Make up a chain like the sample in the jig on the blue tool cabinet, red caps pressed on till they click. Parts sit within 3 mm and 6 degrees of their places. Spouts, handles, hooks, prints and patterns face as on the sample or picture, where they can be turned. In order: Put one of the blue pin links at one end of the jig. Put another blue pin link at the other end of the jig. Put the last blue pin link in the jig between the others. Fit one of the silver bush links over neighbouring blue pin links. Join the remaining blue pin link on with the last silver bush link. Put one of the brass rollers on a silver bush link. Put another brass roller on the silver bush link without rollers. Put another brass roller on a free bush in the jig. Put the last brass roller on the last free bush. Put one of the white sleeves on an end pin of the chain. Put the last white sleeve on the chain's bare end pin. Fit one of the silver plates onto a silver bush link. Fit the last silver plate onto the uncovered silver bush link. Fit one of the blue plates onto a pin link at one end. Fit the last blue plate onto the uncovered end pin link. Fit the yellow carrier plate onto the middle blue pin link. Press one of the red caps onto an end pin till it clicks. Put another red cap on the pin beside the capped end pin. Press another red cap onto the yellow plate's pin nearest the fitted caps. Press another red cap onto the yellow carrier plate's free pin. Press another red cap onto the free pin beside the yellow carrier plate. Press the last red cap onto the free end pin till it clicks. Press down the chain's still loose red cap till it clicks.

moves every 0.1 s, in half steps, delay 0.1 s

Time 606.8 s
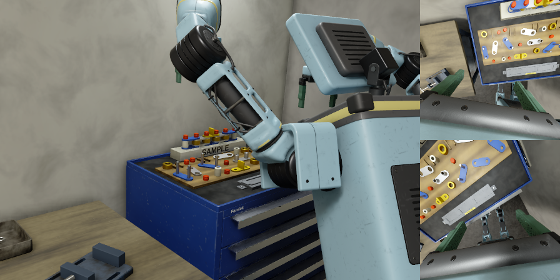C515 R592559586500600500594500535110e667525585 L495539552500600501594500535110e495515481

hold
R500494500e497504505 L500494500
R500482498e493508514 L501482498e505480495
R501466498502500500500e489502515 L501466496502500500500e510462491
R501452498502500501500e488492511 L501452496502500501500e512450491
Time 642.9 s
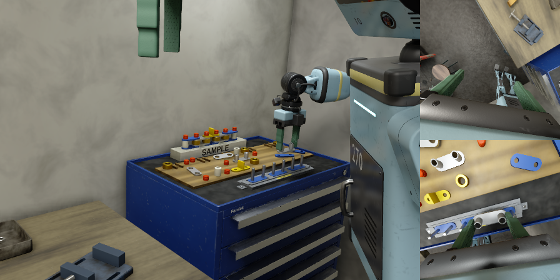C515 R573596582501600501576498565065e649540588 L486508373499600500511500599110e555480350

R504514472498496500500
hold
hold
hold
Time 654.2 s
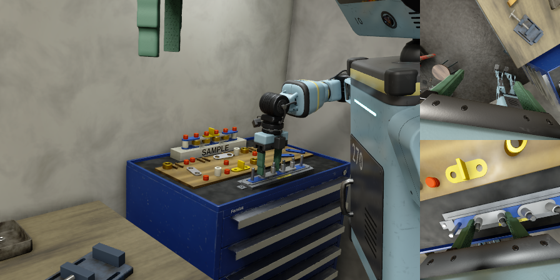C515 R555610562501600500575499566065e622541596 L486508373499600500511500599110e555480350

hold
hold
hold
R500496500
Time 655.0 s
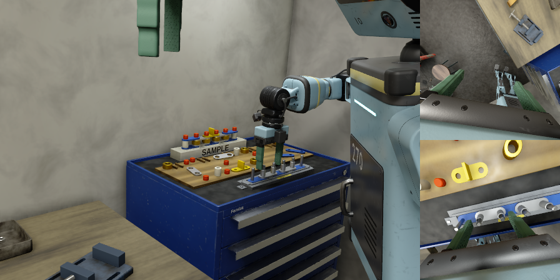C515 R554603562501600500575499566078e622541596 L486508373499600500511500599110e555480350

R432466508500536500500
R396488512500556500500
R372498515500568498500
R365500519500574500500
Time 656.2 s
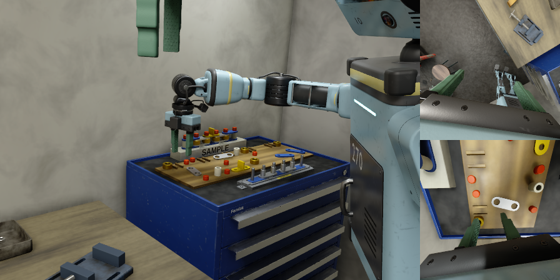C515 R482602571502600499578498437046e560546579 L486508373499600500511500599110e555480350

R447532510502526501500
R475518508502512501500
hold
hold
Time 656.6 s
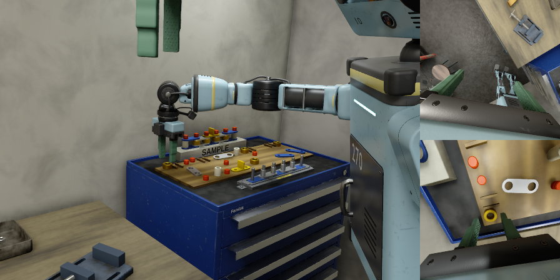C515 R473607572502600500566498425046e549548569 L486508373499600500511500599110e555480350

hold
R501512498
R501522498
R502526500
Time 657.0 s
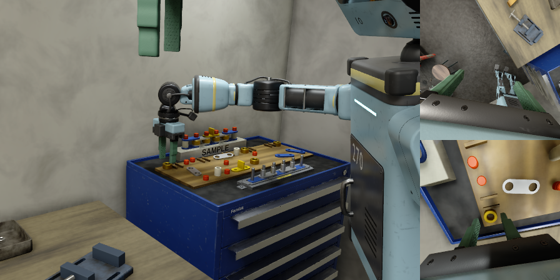C515 R473609572501600500566499425046e550548569 L486508373499600500511500599110e555480350

R500524502
R500518500
R500510498502500500460
R500504498502500500460
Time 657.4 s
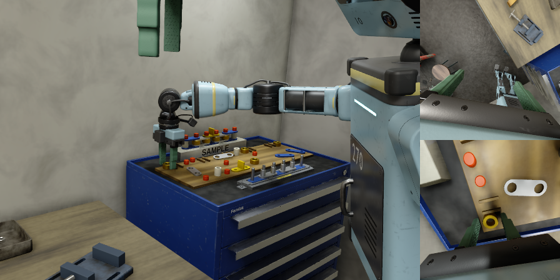C515 R474613572501600500566499425046e550551569 L486508373499600500511500599110e555480350

R500502500500500500460
hold
R500498500
R500482500
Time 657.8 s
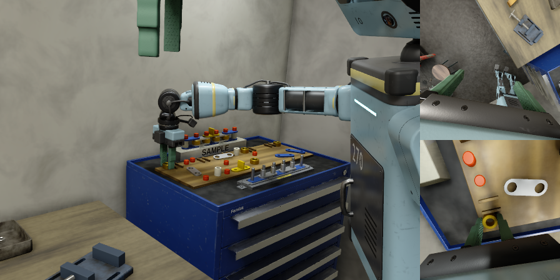C515 R474613572501600500566499425031e550551568 L486508373499600500511500599110e555480350

R506460499
R526434496
R551426490
R577444486
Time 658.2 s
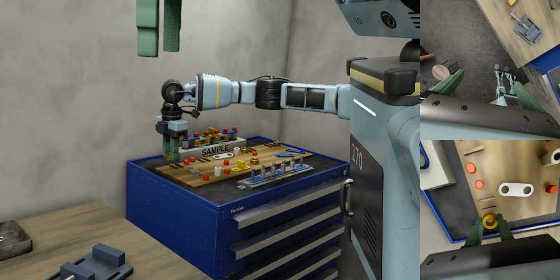C515 R479601571501600501566500425031e556546575 L486508373499600500511500599110e555480350

R594472482
R607490481
R616498477e597492555
R624502475
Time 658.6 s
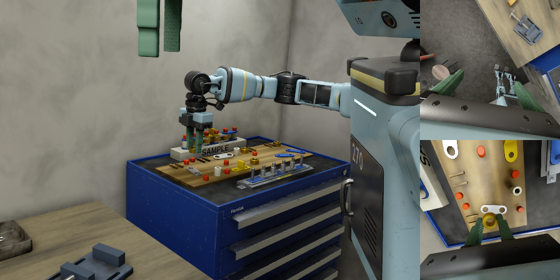C515 R501597567501600501566500425031e575544588 L486508374499600500511500599110e555480350

R626502475
R626502477
R624502477
R622504476
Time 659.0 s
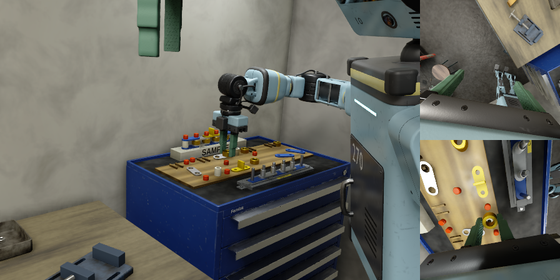C515 R524597563500600501566501425031e591543594 L486508373499600500511500599110e555480350

R618504477
R598508481
R567514487
R537516491
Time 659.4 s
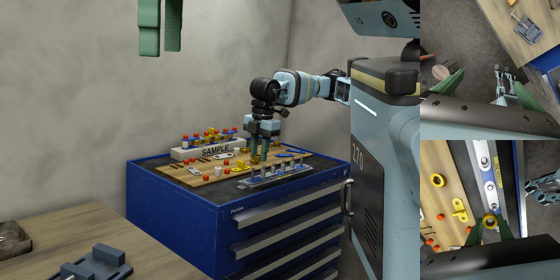C515 R548599558501600501566500425031e614541597 L486508373499600500511500599110e555480350

R514508497
hold
hold
R500500500
R500502500
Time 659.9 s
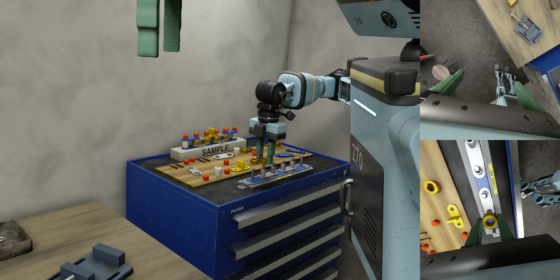C515 R550600558501600500566500425031e616541597 L486508373499600500511500599110e555480350

R498504500
R498506500
R500508500
R500510500
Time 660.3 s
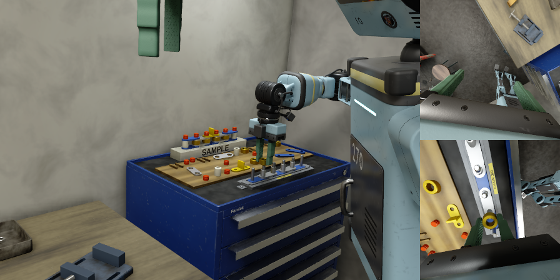C515 R550601558501600500566500425031e616541597 L486508373499600500511500599110e555480350

R500510500
R500510500
R500510500
R500510500
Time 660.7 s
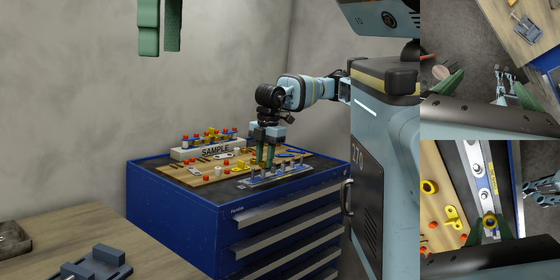C515 R550603558501600500566500425031e615542597 L486508373499600500511500599110e555480350

R500510500
R500510500
R500510500
R500510500
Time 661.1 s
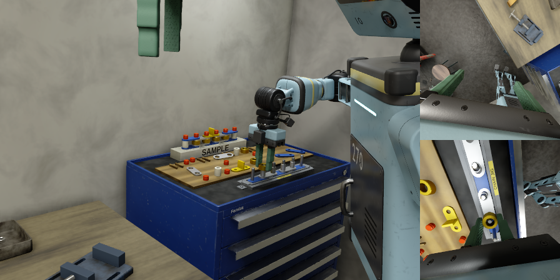C515 R550605558501600500566500425031e615542597 L486508373499600500511500599110e555480350

R500510500
R500508500
R500508500
R500510500
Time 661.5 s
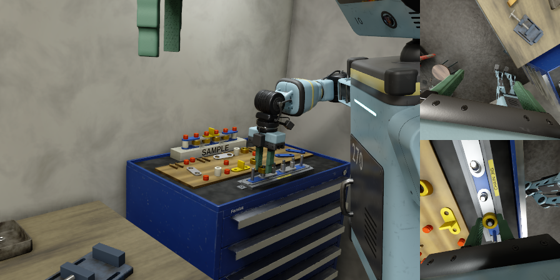C515 R550608558501600500566500425031e615542597 L486508373499600500511500599110e555480350

R500510500
R500510500
R500510500
R500508500
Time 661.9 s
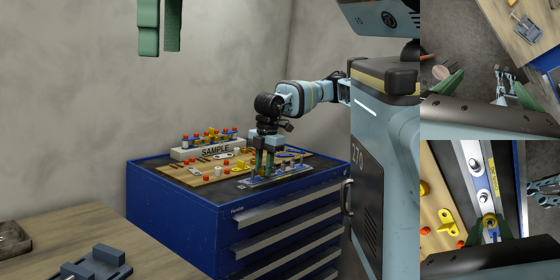C515 R550610558501600500566500425031e615542597 L486508373499600500511500599110e555480350

hold
hold
R500500500
hold
hold
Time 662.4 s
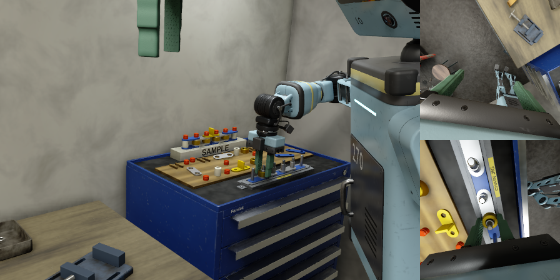C515 R550610558501600500566500425031e615542597 L486508373499600500511500599110e555480350

hold
hold
R500500500500500500513
hold
hold
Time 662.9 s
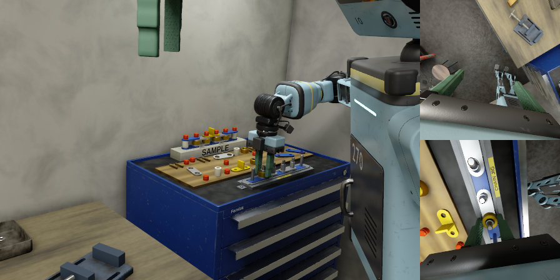C515 R550610558501600500566500425043e615542597 L486508373499600500511500599110e555480350

hold
R500490500
R500472500
R501452504
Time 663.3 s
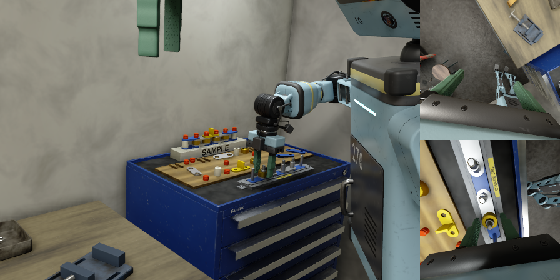C515 R550609558501600500566500425044e615542597 L486508373499600500511500599110e555480350

R499440513
R496448536500500500503
R492472574
R488492606
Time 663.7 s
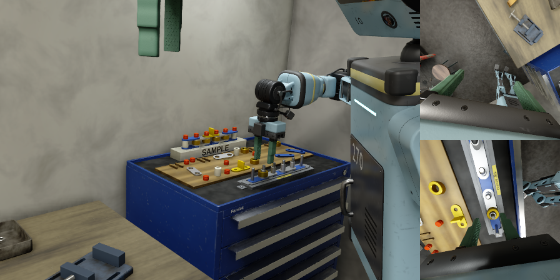C515 R549598563501600500566500425047e620540597 L486508373499600500511500599110e555480350

R486500624
R486500633
R486500635
R485500637
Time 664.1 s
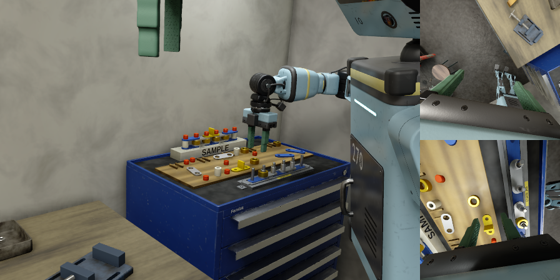C515 R546597590501600500566499425047e622539596 L486508373499600500511500599110e555480350

R484502635
R485512629
R486532616
R488544591
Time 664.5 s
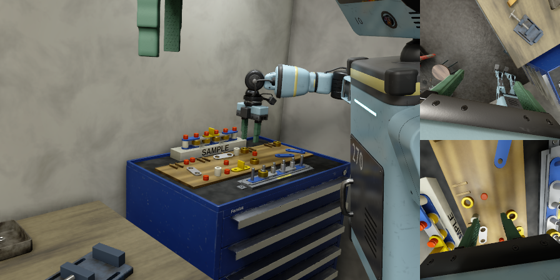C515 R544598615501600499566498425047e618540597 L486508373499600500511500599110e555480350

R493542551
R496530519
hold
hold
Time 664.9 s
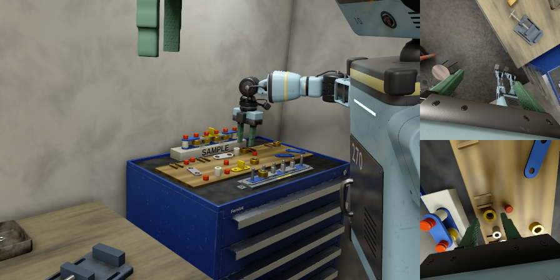C515 R542607629502600500566499425047e611543597 L486508373499600500511500599110e555480350

hold
hold
R498512500
R498522499
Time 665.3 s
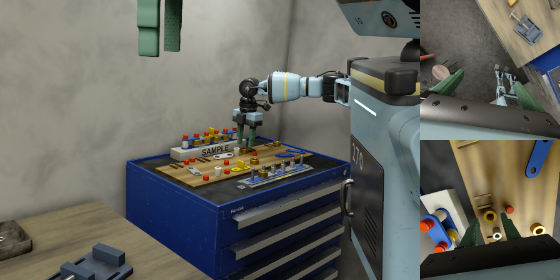C515 R542607628501600500566499425047e611543597 L486508373499600500511500599110e555480350

R500526498
R500524500
R500518500
R500510500500500500460
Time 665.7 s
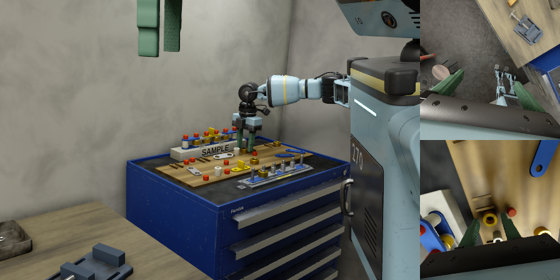C515 R542612628501600500566499425047e611544597 L486508373499600500511500599110e555480350

R500504500500500500460
R500502500500500500460
R500500500500500500468
R500498500
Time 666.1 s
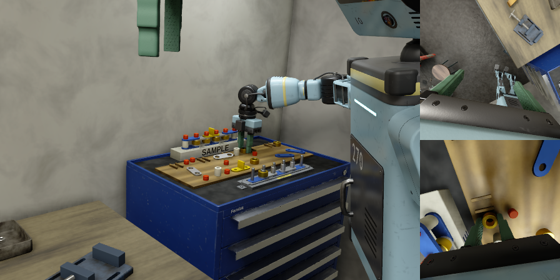C515 R542613628501600500566499425031e610544597 L486508373499600500511500599110e555480350

R500482500
R501460498
R508436492
R516424480
